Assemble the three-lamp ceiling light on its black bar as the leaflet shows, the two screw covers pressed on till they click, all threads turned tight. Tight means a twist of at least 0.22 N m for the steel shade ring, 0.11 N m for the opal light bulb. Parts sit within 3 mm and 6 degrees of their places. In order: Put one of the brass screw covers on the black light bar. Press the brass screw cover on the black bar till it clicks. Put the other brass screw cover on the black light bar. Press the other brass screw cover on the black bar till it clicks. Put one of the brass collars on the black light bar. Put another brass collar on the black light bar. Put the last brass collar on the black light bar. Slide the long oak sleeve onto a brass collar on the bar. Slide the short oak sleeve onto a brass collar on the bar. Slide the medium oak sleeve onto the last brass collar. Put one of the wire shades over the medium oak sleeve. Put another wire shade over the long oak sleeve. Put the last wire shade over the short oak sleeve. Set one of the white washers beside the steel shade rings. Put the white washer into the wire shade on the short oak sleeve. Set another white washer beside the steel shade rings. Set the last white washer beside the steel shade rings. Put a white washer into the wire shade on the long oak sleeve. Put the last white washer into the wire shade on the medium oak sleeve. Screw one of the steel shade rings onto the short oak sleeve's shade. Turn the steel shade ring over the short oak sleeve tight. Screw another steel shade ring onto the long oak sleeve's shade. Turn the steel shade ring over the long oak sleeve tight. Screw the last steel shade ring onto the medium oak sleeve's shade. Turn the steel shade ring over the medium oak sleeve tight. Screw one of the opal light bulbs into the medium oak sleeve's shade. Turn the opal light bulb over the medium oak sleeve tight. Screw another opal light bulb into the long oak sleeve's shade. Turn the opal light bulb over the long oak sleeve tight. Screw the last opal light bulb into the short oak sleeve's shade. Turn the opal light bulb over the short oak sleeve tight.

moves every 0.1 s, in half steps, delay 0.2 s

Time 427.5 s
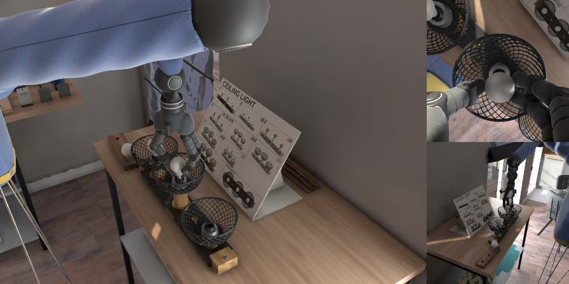C533 R470675488499600500587500451036t500471677i515530678m485529678e501541397

R497498503500594500500e502514487
R497498503502592499500
R496498501500592500500i500493498e501510492
R497498500500594500500
R497498500500594500500e501510489
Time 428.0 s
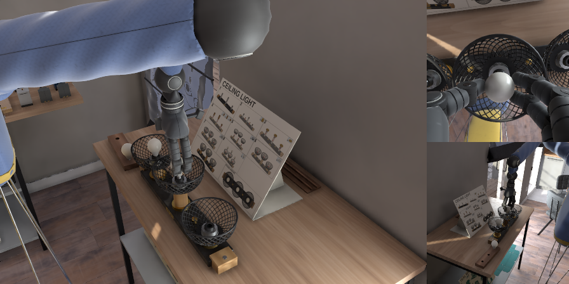C533 R471675489500600500508500400036t500471677i515530678m485528678e501543397

R497498500500592500500
R497498500500592500500e500510494
R497498500500594500500
R497498500498594501500e502512493
R497498500498594501500
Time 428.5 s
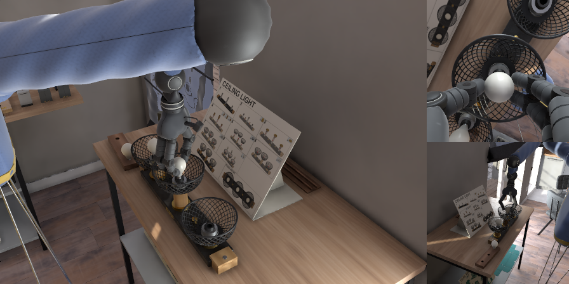C533 R471675489501600501433501426036t500470677i515529678m485528678e501545396

R497498500500592500500e501508492
R496498498500592500500
R496498498500594500500e501512489
R496498498501594502500
R496498498500594503500e499508490
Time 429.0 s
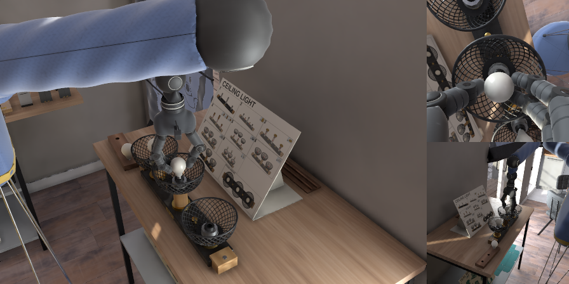C533 R471675489501600500401501515036t500470677i515529678m485528678e502547395

R496498498498594501500
R494498500500592500500
R493498498501592502500e498512483
R493498498501594502500
R493498498500594500500
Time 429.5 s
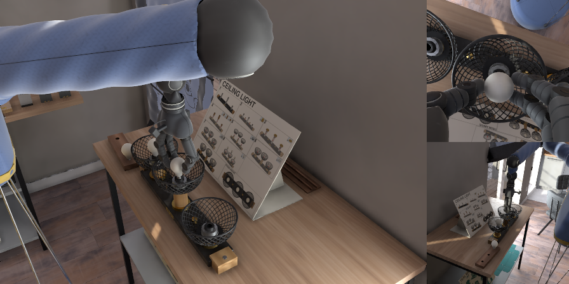C533 R471676488500600500442500581036t500470677i515529678m485528678e502549394

R493498498500594500500e499510493
R493498501501594502500
R493498501501592502500e500510484
R493498501501592502500
R493498501501586502500t500507498i500495499m500495499
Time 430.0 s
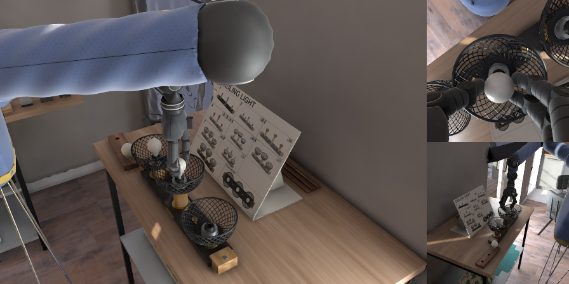C533 R471676488500600500528500596036t500471677i515529678m485528678e502551393

R493496501500554500500t500502500i500498500m500498500e499506490
Rt500499500i500501500m500501500
R494498502t500497500i500502500m500502500
R494498502500492500500t500496500i500503500m500503500
R496498501500460500500t500495500i500504500m500504500
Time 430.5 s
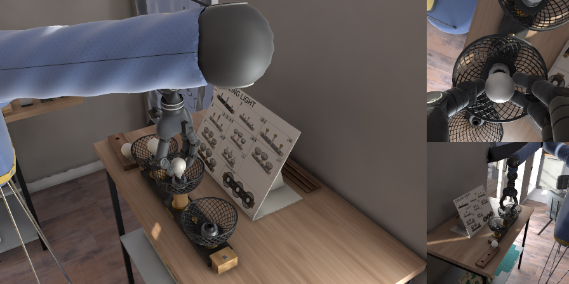C533 R471676488500600500564500577040t500469677i515532678m485531678e502552393

R497498500500424500500t500494500i500504500m500505500e498498491
R498498501500410500500
R498496501500406500500e497492497
R498496501500406500500
R498496501499408498500
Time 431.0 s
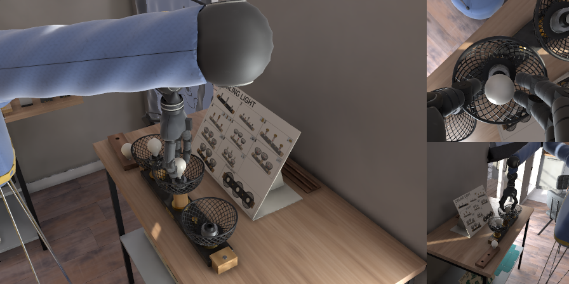C533 R471676488500600500504500600051t500463677i515536678m485536678e502551394

R500498500499406498500e499498498
R498498501500408500500
R498498501500408500500e497496497
R498498501500408500500
R497496503502406499500e498496494
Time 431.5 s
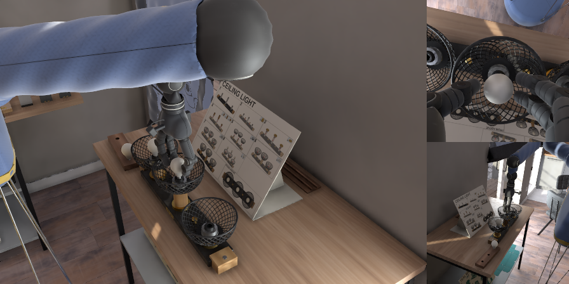C533 R471676488500600500425500566051t500462677i515536678m485536678e502549394

R497496503502406499500
R497496503499408498500e500496497
R497498503499408498500e498494501
R497498503499408498500
R497498503500406500500e497494497
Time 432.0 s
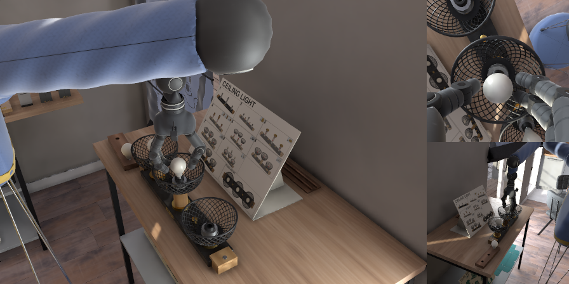C533 R471676488500600500402500482051t500462677i515536678m485536678e502547395

R495496504500406500500
R494496502500406500500
R496498501502406499500e498496494
R496498501502408499500
R496496501499406498500
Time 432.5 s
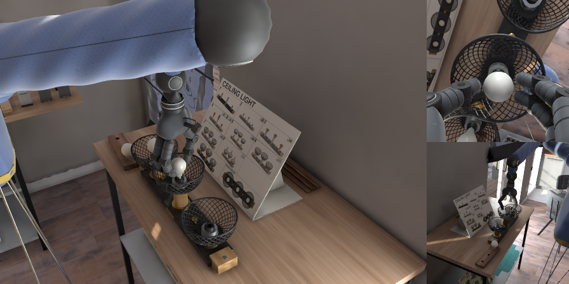C533 R471676489500600500461500408051t500462677i515536678m485536678e501545396

R496498501499406498500e499496498
R496498501500408500500
R494496500500408500500e498496491
R496496498500408500500t500504500i500497500m500496500
R497498500500408500500t500503499i500497499m500497499e498494494
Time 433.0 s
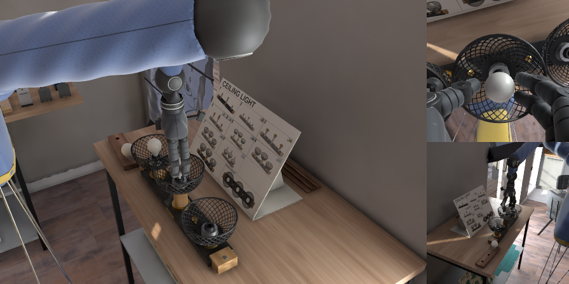C533 R470676489500600500540500408051t500462677i515536678m485536678e501543397

R496498501500408500500t500503500i500497500m500497500
R496496501500406500500t500505500i500494500m500495500
R496498498499406498500i500495500e499494496
R496498498500414497500t500505500i500495500m500495500
R496496501500446500500t500505500i500500499m500499500
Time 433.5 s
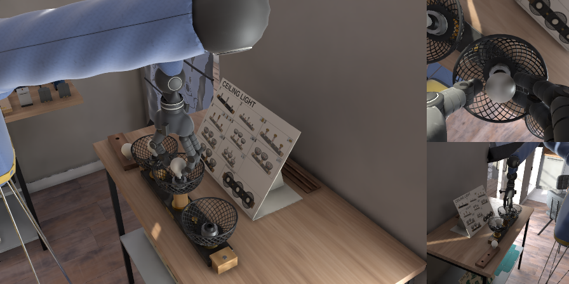C533 R470676488500600500596500473040t500468677i515531678m485531678e501540398

Rt500505500
R497498503500498500500t500501499i500497499m500497499
Rt500504499i500493499m500494499
R497498503500508500500t500505498i500492499m500493498
R497496503500540500500t500507498e501504492
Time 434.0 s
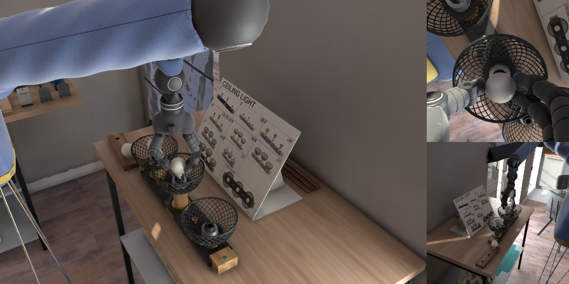C533 R470676488500600500600500497038t500470676i515531678m485530678e501540398

R497496503500576500500m500493498
R495498504500592500500t500508497i500493498m500493498e502510490
R497498503500594500500
R497496503500594500500t500508498e501510492
R497496503500594500500
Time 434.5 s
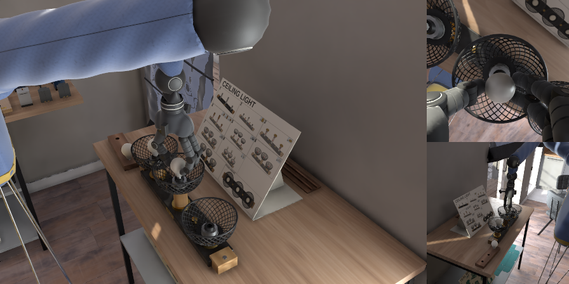C533 R470676489499600500577501437036t500471676i515530678m485529678e501542398

R497496503500594500500e501510492
R498496501500594500500
R498496501500592500500e499508493
R498496501500592500500
R497496500500594500500
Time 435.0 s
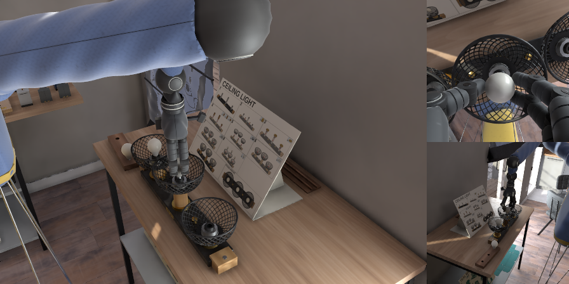C533 R471676489500600500490500401036t500471676i515530678m485529678e501543397

R497496500500594500500e501512492
R497496500500594500500
R497496500500592500500e501510489
R497496500500594500500
R497498500498594501500e500508494
